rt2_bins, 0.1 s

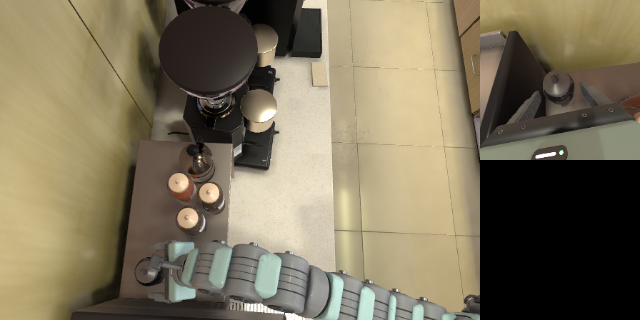R 942 -44 538, 61 6 -79, 9 -100 0, 92. Base. Camera 746 -71 1398, 1 -28 -96, -100 -3 0

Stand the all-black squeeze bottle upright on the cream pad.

0 132 129 124 128 128 128 41 128 128 128
